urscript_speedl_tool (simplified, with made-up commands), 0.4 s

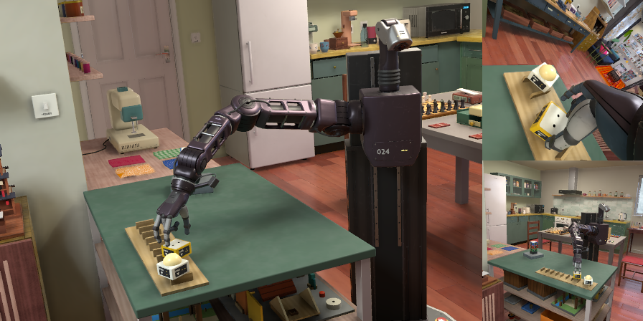R -214 585 1416, 0 100 0, -64 0 -77, 40, tips 9 1 104, 18 79 105, 5 28 69, -11 79 102, -17 32 45. Base. Camera 667, -2 27 96, 100 8 0

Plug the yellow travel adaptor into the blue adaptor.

speedl(in_tool([-0.001, 0.002, 0.072, 0.00, 0.00, 0.00]), a=5)
rq_move(127)
set_thumb([0.000, 0.000, 0.000])
set_index([0.000, 0.000, 0.000])
set_middle([0.000, 0.000, 0.000])
set_ring([0.000, 0.000, 0.000])
set_little([0.000, 0.000, 0.000])
set_base([0.000, 0.000, 0.000])
